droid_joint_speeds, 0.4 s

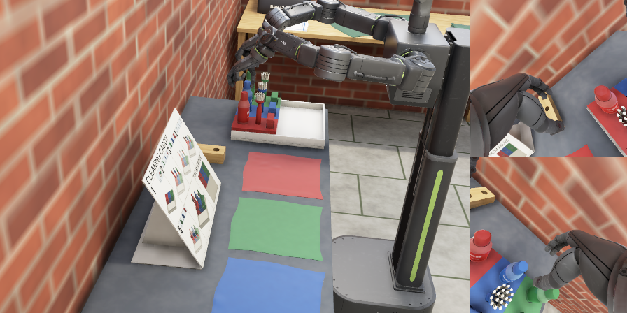R joints 98 32 -93 89 65 -71 60, 628 -103 241, 1 0 -100, 100 4 1, 51, tips 13 8 105, 20 71 105, 5 72 105, -8 34 56, -18 33 50. L joints 104 31 -102 88 70 -67 64, 629 108 242, 0 0 -100, -100 0 0, 53, tips 12 -6 104, 20 -71 105, 5 -72 105, -9 -34 56, -18 -33 50. Torso joints 762. Base. Camera 455 1914 996, 9 -86 -50, -99 -13 4

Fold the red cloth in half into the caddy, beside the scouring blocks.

[0.02, -0.01, -0.02, -0.02, 0.01, 0.00, 0.02, 0.36, 0.000, 0.000, 0.000, 0.000, 0.000, 0.000, 0.000, 0.000, 0.000, 0.000, 0.000, 0.000, 0.000, 0.000, 0.000, 0.00, -0.02, 0.00, -0.02, 0.00, 0.00, -0.01, 0.35, 0.000, 0.000, 0.000, 0.000, 0.000, 0.000, 0.000, 0.000, 0.000, 0.000, 0.000, 0.000, 0.000, 0.000, 0.000, 0.000, 0.000, 0.000, 0.000]
